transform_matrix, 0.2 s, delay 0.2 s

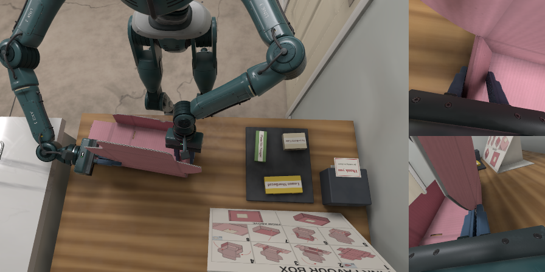R 535 -125 66, 7 97 -25, 100 -7 1, 3. L 508 88 37, 37 -5 -93, -12 -99 1, 37. Base. Camera 724 186 920, -32 -4 -95, -5 100 -3
right matrix: 0.007 0.998 0.066 0.535 0.249 -0.066 0.966 -0.125 0.969 0.010 -0.249 0.066; gripper: 0.003
left matrix: 0.920 -0.122 0.373 0.508 -0.109 -0.993 -0.055 0.088 0.377 0.010 -0.926 0.037; gripper: 0.037
base: 0.000 0.000 0.000

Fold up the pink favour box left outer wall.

right matrix: 0.006 0.999 0.051 0.534 0.249 -0.051 0.967 -0.125 0.968 0.007 -0.249 0.066; gripper: 0.000
left matrix: 0.917 -0.117 0.382 0.511 -0.107 -0.993 -0.046 0.102 0.385 0.001 -0.923 0.030; gripper: 0.024
